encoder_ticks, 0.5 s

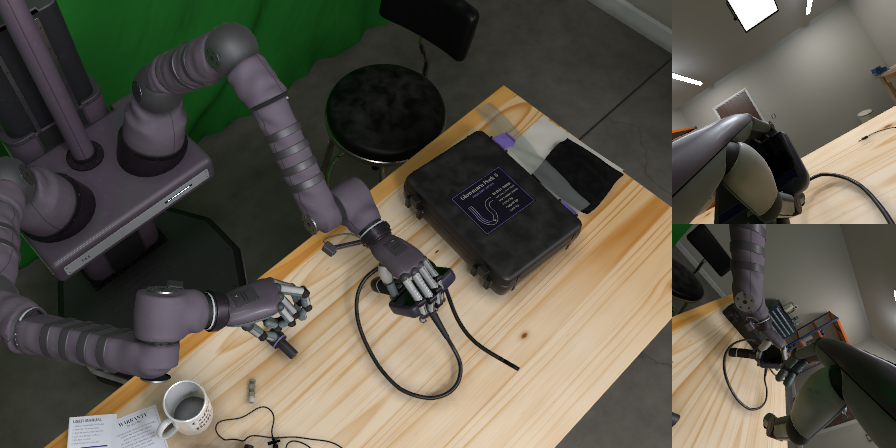R joints 25 61 75 62 142 -54 115, 719 11 266, 38 27 -89, 9 94 32, 46, tips 15 12 139, 23 72 141, 6 73 141, -9 33 70, -22 32 63. L joints -10 36 -13 95 -7 -27 0, 820 241 141, 63 -13 -77, -78 -3 -63, 51, tips 15 -11 139, 22 -81 139, 5 -72 140, -12 -79 136, -27 -92 120. Torso joints 519. Camera 1139 -265 1428, -37 35 -86, 68 73 1
2333,2740,2900,2757,3663,1434,3354,46,15,12,139,23,72,141,6,73,141,-9,33,70,-22,32,63,1935,2463,1895,3126,1972,1745,2043,51,15,-11,139,22,-81,139,5,-72,140,-12,-79,136,-27,-92,120,519

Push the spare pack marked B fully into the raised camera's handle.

2174,2782,2718,2625,3630,1375,3557,46,15,12,139,23,72,141,6,73,141,-9,33,70,-23,31,62,1944,2481,1897,3131,1970,1723,2041,35,19,-58,125,20,-53,134,5,-66,139,-12,-74,136,-27,-90,120,519
